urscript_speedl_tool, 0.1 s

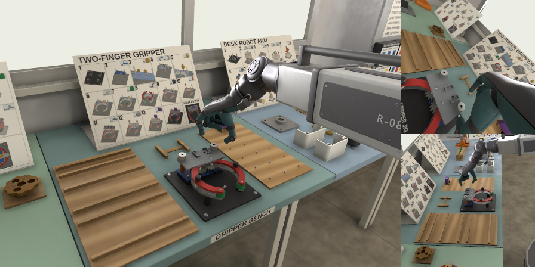R 56 409 735, -1 100 1, -88 -1 47, 36, tips 15 9 115, 15 85 116, 7 36 86, -9 31 78, -18 32 70. Base. Camera 510, 2 48 88, 100 -5 0

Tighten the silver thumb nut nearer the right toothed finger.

speedl(in_tool([-0.001, 0.003, 0.017, 0.02, 0.01, -1.00]), a=5)
rq_move(189)
set_thumb([0.001, 0.042, -0.009])
set_index([0.001, -0.033, 0.008])
set_middle([0.000, 0.000, 0.000])
set_ring([0.000, 0.000, 0.000])
set_little([0.000, 0.000, 0.000])
set_base([0.000, 0.000, 0.00])
